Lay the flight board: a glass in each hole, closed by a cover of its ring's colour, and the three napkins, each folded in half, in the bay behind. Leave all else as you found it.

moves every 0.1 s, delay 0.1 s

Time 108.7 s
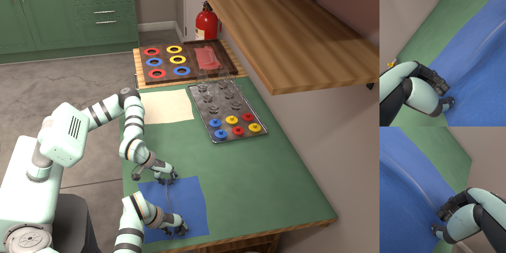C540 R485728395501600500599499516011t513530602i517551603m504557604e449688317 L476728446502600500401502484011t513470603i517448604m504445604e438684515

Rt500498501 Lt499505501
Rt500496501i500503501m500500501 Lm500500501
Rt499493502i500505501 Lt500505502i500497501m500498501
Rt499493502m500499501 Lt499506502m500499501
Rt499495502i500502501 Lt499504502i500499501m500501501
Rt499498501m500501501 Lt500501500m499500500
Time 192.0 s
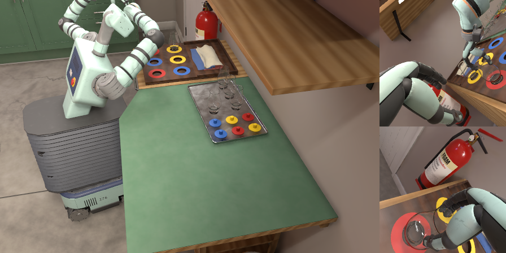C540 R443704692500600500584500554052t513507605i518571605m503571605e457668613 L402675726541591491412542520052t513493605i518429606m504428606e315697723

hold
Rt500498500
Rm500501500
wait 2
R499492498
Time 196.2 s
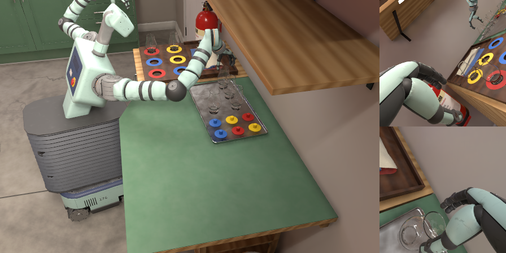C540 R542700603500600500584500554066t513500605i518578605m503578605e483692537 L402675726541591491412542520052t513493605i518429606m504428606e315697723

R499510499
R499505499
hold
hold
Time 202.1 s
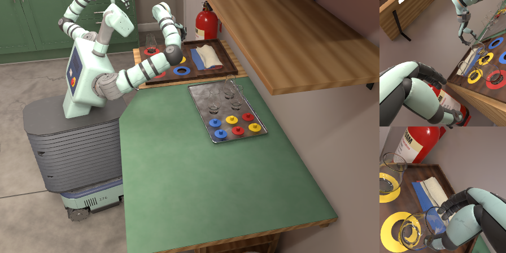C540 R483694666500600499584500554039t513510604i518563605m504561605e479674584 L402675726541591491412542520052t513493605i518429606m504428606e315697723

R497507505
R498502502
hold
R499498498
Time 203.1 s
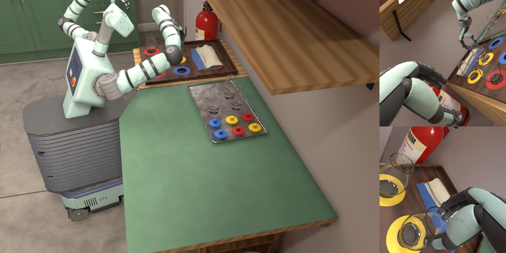C540 R483698668500600500584500554039t513510604i518563605m504561605e479676585 L402675726541591491412542520052t513493605i518429606m504428606e315697723

R500504498
R500503498
R501501497
R501501497
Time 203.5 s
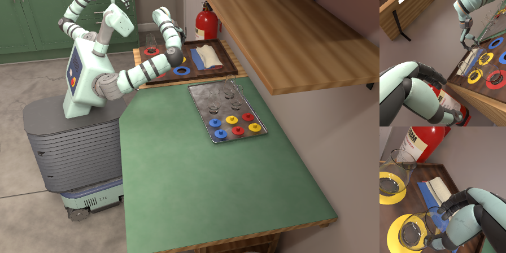C540 R483700668500600500584500554039t513510604i518563605m504561605e480677584 L402675726541591491412542520052t513493605i518429606m504428606e315697723

R500501498
R500500498
R500500498
hold
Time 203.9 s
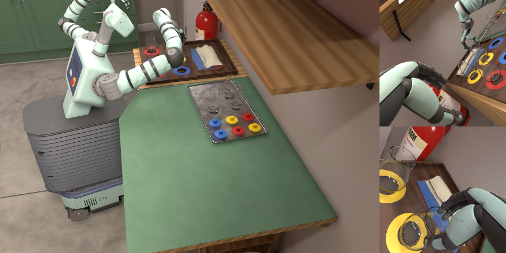C540 R484701667500600500584500554039t513510604i518563605m504561605e480678584 L402675726541591491412542520052t513493605i518429606m504428606e315697723

hold
Rt502511499i500492499m500498499
Rt501504500i500497500m500499500
Rt500499500i500501500m500501500
Rt499499500i500501500m500501500
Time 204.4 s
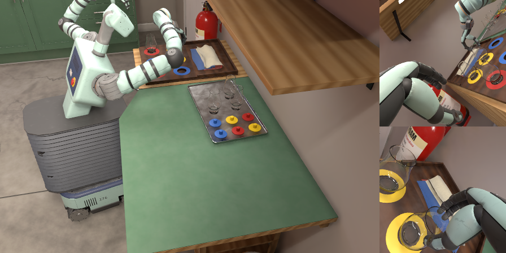C540 R484701667500600500584500554040t514509604i518564606m504561605e480678584 L402675726541591491412542520052t513493605i518429606m504428606e315697723

Rt500498500i500502500m500502500
Rt500498500i500502500m500503500
Rt500495500i500506500m500507500
Rt500491500i500511500m500514500
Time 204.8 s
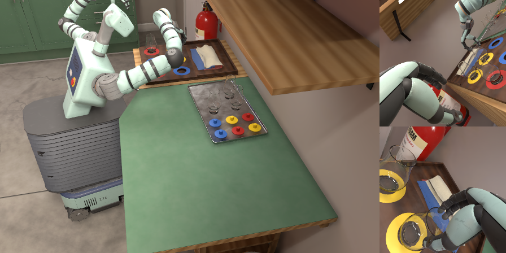C540 R483701667500600500584500554046t513507604i518566605m504564605e480678584 L402675726541591491412542520052t513493605i518429606m504428606e315697723

Rt500491500i500511500m500514500
Rt500495500
Rt499500500
Rt500502500
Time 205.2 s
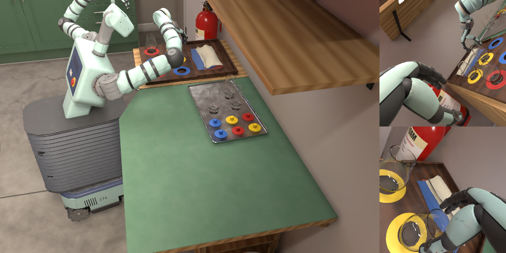C540 R483701667500600500584500554067t513498604i518578606m504578605e480678584 L402675726541591491412542520052t513493605i518429606m504428606e315697723

hold
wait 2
R499493499
R499486499
R500480498
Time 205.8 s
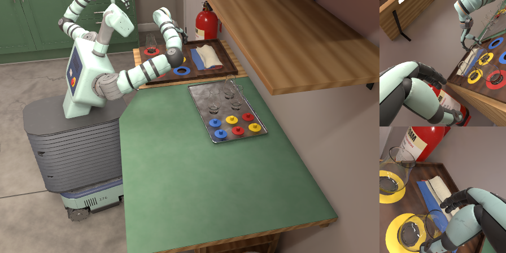C540 R483699668500600500584500554066t513500604i518578606m504579605e480676584 L402675726541591491412542520052t513493605i518429606m504428606e315697723

R501476495
R504475487e499492494
R507477478e503497487
R511484468e506498476
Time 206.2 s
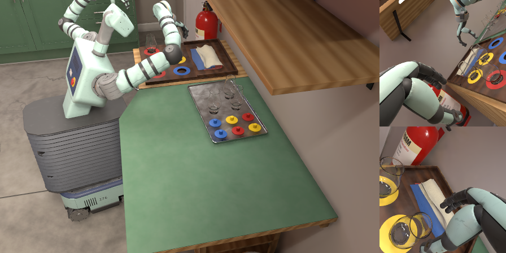C540 R485689662500600500584500554066t513500604i518578606m504579605e479672581 L402675726541591491412542520052t513493605i518429606m504428606e315697723

R514491461e508501467
R515496457e509507463
R516498457
R517499457
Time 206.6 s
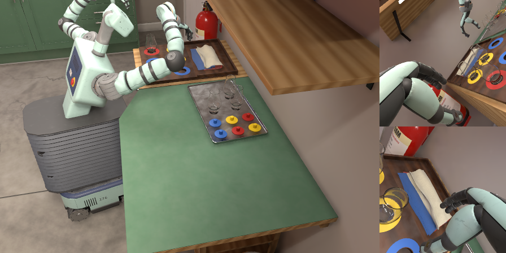C540 R492687645501600500584499554066t513500604i518578606m504579605e482673564 L402675726541591491412542520052t513493605i518429606m504428606e315697723

R516498457
R515498456
R515498456
R516499457
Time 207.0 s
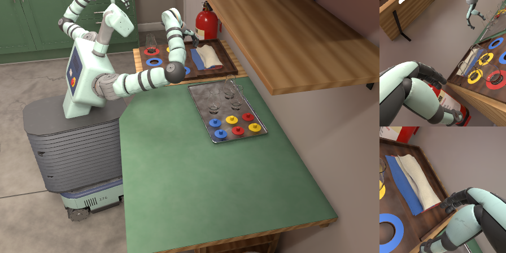C540 R499687626501600501584499554066t513500604i518578606m504579605e482677546 L402675726541591491412542520052t513493605i518429606m504428606e315697723

R516499457
R516499457
R516499457e492511469
R516499457
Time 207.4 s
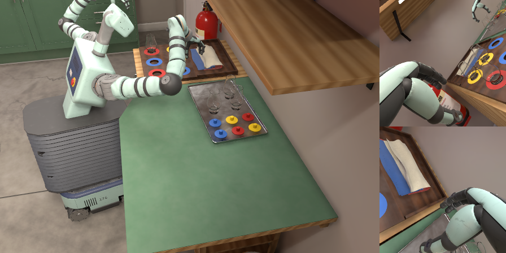C540 R506687607500600500584500554066t513500604i518578606m504579605e477681530 L402675726541591491412542520052t513493605i518429606m504428606e315697723

R516499457
R516499457
R515499457
R515499457
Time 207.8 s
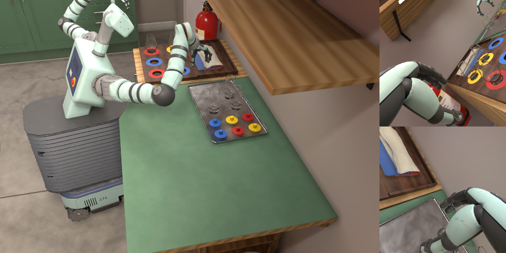C540 R513688588500600500584500555066t513500604i518578606m504579605e470683516 L402675726541591491412542520052t513493605i518429606m504428606e315697723

R516499457
R516500457
R515500458
R514500460
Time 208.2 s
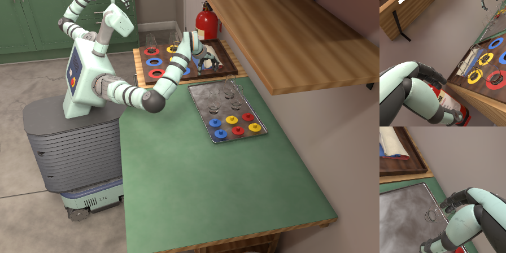C540 R520688569500600500584500555066t513500604i518578606m504579605e461682507 L402675726541591491412542520052t513493605i518429606m504428606e315697723

R513502463
R511509469
R509516476
R505520484
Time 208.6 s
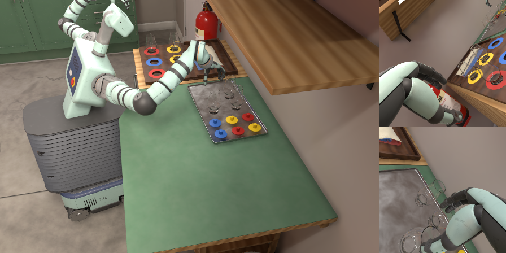C540 R526692555500600500584500555066t513500604i518578606m504579605e453680502 L402675726541591491412542520052t513493605i518429606m504428606e315697723

R502521492
R500519497
R499516500
R499513500
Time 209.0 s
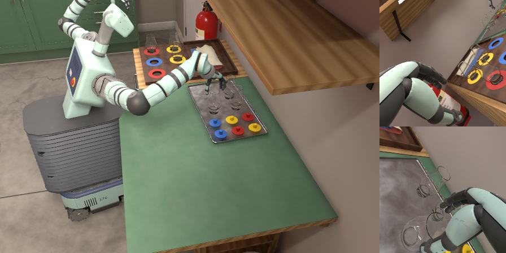C540 R526701553500600500584500554066t513500604i518578606m504579605e449678500 L402675726541591491412542520052t513493605i518429606m504428606e315697723

R499509500
R498504499
hold
hold
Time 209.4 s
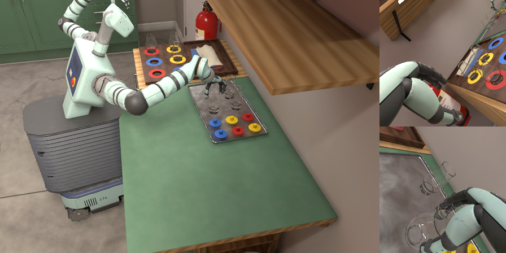C540 R526704553500600500584500554066t513500604i518578606m504579605e448678500 L402675726541591491412542520052t513493605i518429606m504428606e315697723

hold
R500499499t500502500i499498500m500498500
R500499498t500505500m500499500
Rt500502500m500498500
R499498499t500505500i500496500m500495500
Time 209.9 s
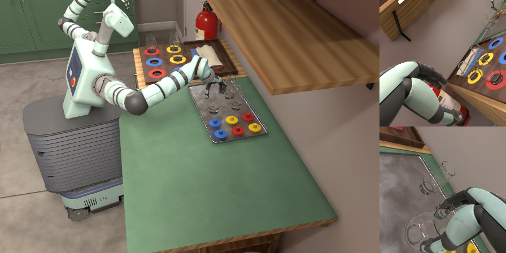C540 R526704553500600500584500554061t513503604i517576606m504577605e448678500 L402675726541591491412542520052t513493605i518429606m504428606e315697723

Rt500505500
Ri500496500m500495500
Rt500505500i500496500m500495500
Rt500504500i500496500m500495500
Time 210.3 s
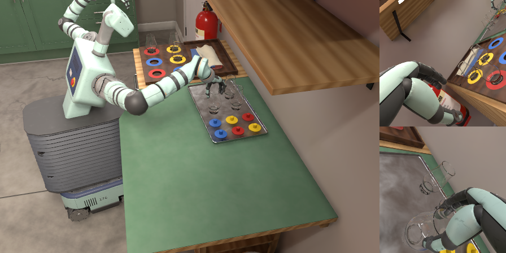C540 R526704553500600500584500554051t513508604i517572605m504571605e448678500 L402675726541591491412542520052t513493605i518429606m504428606e315697723

Rt500504500i500496500m500495500
Rt500504500i500495500m500495500
Rt499504500i500495500m500495500
Rt499499500i500495500m500500499
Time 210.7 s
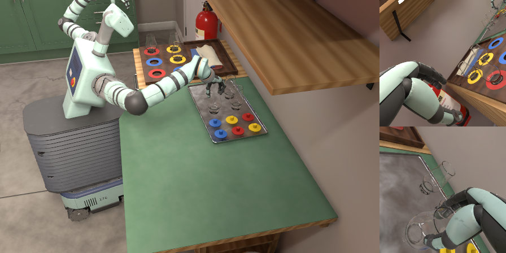C540 R526704553500600500584500554044t513511605i517567606m504567606e448678500 L402675726541591491412542520052t513493605i518429606m504428606e315697723

Rt500503500i500498500m500499500
Rt501510499i500496499m500497499
Rt501516498i500493499m500495499
hold
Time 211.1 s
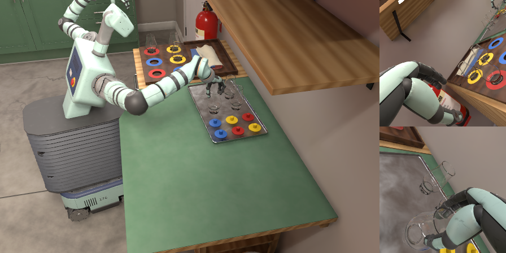C540 R526704553500600500584500554042t513512604i518566605m504566605e448678500 L402675726541591491412542520052t513493605i518429606m504428606e315697723

Rt501515498i500491499m500494499
hold
hold
R499493499
R499487499
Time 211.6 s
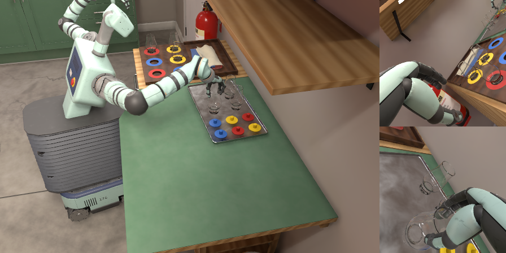C540 R526704552500600500584500554041t513512605i518565605m503566605e448678500 L402675726541591491412542520052t513493605i518429606m504428606e315697723

R499481500
R497478502
R492478509500498500500
R487480516500496500500
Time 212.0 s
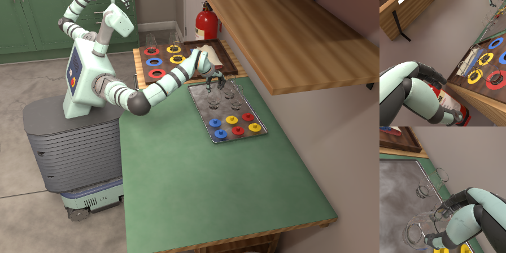C540 R525695554500600500583500555041t513512605i518565605m503566605e451679501 L402675726541591491412542520052t513493605i518429606m504428606e315697723

R481484523500494500500
R478487527500493500500t501515498i499491499m500493499
R476491530500492500500
R475495531500490500500
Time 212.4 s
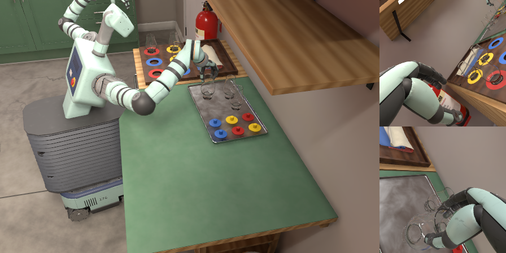C540 R517690566500600500577500564040t513512605i518564606m503566606e455681503 L402675726541591491412542520052t513493605i518429606m504428606e315697723

R474497531501489500500
R474498531501489501500
R475498531500488501500
R475499532500488500500
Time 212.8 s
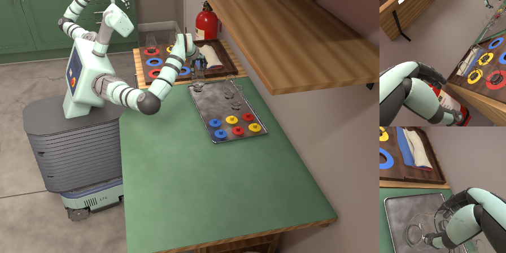C540 R506690580500600499565500576040t513512605i518564606m503566606e461683507 L402675726541591491412542520052t513493605i518429606m504428606e315697723

R475499532501488500500e516504514
R475498531501487501500
R474497531501487500500
R475498532500487500500
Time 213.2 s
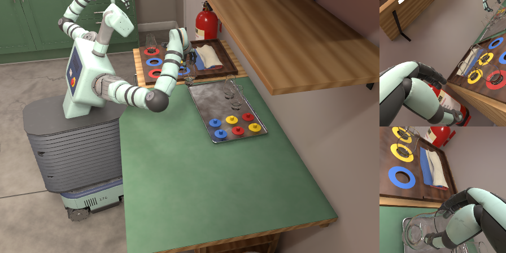C540 R495690595500600500549500587040t513512605i518564606m503566606e468684514 L402675726541591491412542520052t513493605i518429606m504428606e315697723

R475498532500487501500
R475498532501488501500
R475498531501489500500
R475498531501489500500
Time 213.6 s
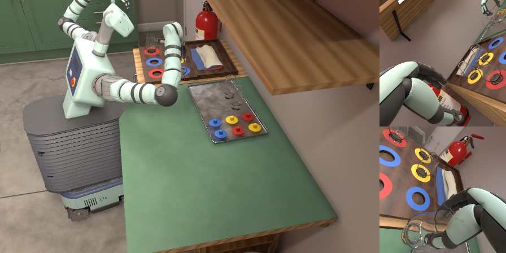C540 R484690610500600500532500595040t513512605i518564606m503566606e476685525 L402675726541591491412542520052t513493605i518429606m504428606e315697723

R475498531500490500500
R476498531500491500500
R476499532501492500500
R476499532501493500500
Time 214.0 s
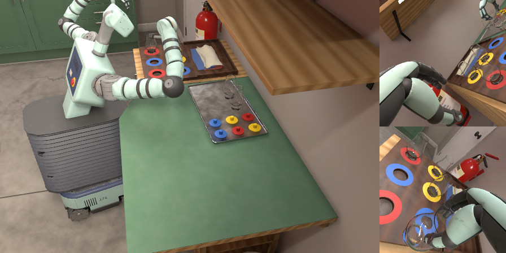C540 R474690624500600500519500598040t513512605i518564606m503566606e482683539 L402675726541591491412542520052t513493605i518429606m504428606e315697723

R476498531501494500500
R476498531501495500500
R477499531501495501500
R478499531501495500500
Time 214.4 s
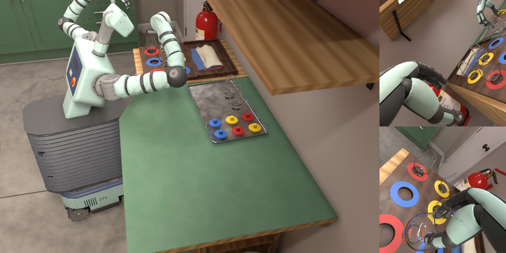C540 R464690639500600500510500599040t513512605i518564606m503566606e485681555 L402675726541591491412542520052t513493605i518429606m504428606e315697723

R480500529500496500500e501501536
R481500526500497500500
R482500523501497500500
R484500521
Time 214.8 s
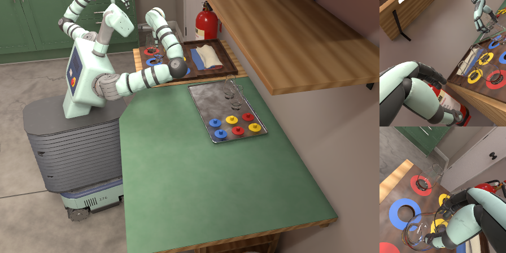C540 R456691652500600499505501600040t513512605i518564606m503566606e484680570 L402675726541591491412542520052t513493605i518429606m504428606e315697723

R486501518501499500500
R488503516
R490505512
R493508508
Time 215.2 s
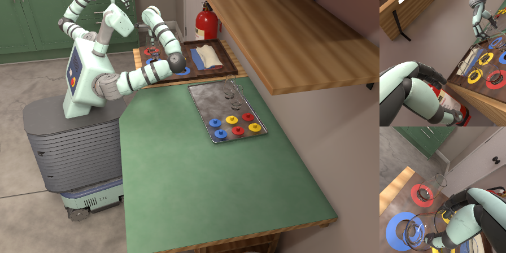C540 R450693660500600500504500600040t513512605i518564606m503566606e483679578 L402675726541591491412542520052t513493605i518429606m504428606e315697723

R495508506
R496506504
hold
R498499499
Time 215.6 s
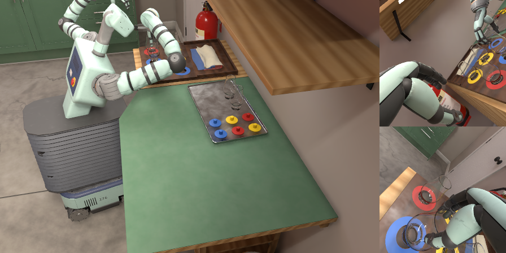C540 R449697662500600500504500600040t513512605i518564606m503566606e483681580 L402675726541591491412542520052t513493605i518429606m504428606e315697723

hold
hold
R499503498
R498507498
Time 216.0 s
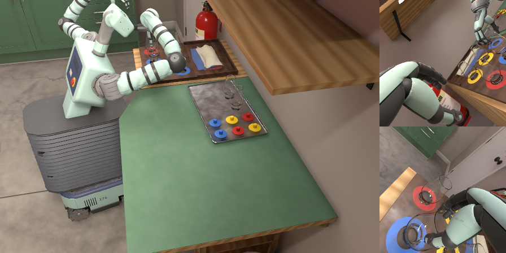C540 R449698662500600500504500600040t513512605i518564606m503566606e483682580 L402675726541591491412542520052t513493605i518429606m504428606e315697723

R499508499
R499507499
R499507499t500515498m501493498
R500506499
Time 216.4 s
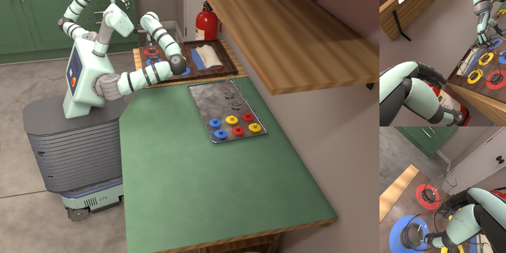C540 R448702662500600500504500600040t513512605i518564606m503566606e484684580 L402675726541591491412542520052t513493605i518429606m504428606e315697723

R500504498
R499501498
R499500499
hold
hold
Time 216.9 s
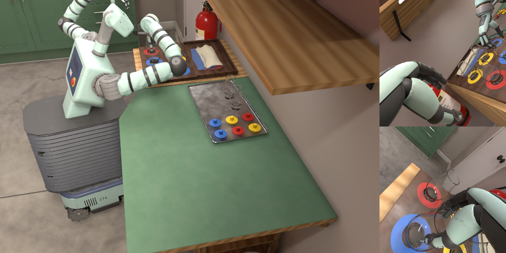C540 R448703662500600500504500600041t513511605i517564606m504566605e484685579 L402675726541591491412542520052t513493605i518429606m504428606e315697723

Rt500512499i499494499m501495499
Rt500504500i500498500m500498500
Rt500499500i500501500m500501500
Rt500499500i500502500m500502500
Rt500499500i500502500m500502500
Rt500498500i500503500m500502500
Rt500495500i500507500m500505500
Rt500490500i500511500m500510500
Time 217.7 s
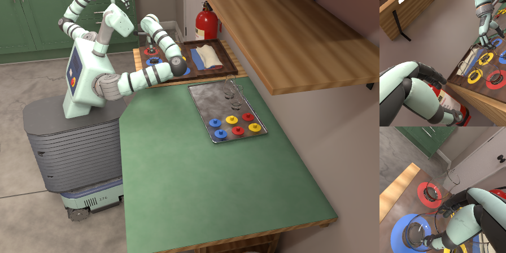C540 R449704662500600500504500600046t513509605i518567606m504568605e484686579 L402675726541591491412542520052t513493605i518429606m504428606e315697723

Ri500510500m500510500
hold
Rt500498500
hold
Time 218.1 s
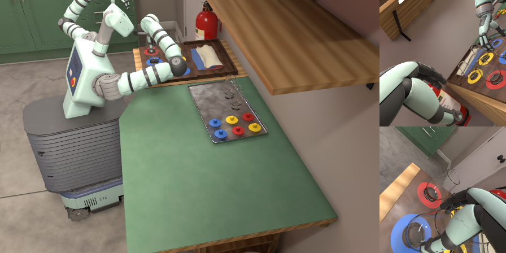C540 R448704662500600500504500600067t513499605i518578606m504579605e484685579 L402675726541591491412542520052t513493605i518429606m504428606e315697723

hold
R499492498
R500485498e498497504
R499479499e497493504
R500475498
